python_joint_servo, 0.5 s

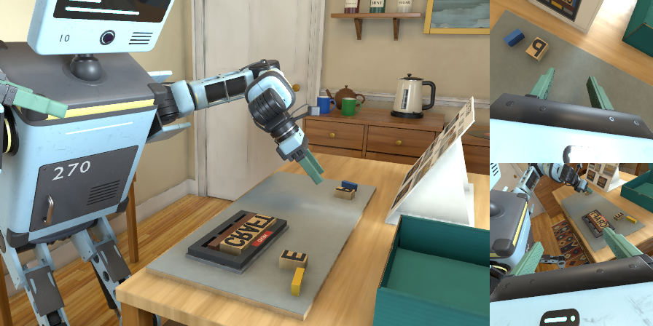R joints 94 56 -16 107 -47 88 -22, 415 -236 330, -1 91 -41, 100 -3 -9, 110. L joints 149 61 -117 121 -119 81 92, 550 357 101, 55 31 -78, 49 -87 0, 60. Torso joints 357. Base. Camera 1055 -506 426, -62 72 -29, 76 66 1
right.servo_j([1.646, 0.985, -0.279, 1.874, -0.813, 1.539, -0.381])
right.gripper.move(0.110)
left.servo_j([2.596, 1.059, -2.046, 2.116, -2.080, 1.414, 1.613])
left.gripper.move(0.060)
torso.move(0.357)
base.move(0.000, 0.000, 0.000)

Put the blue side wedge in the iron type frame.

left.servo_j([2.561, 1.046, -2.086, 1.817, -2.034, 1.625, 1.878])
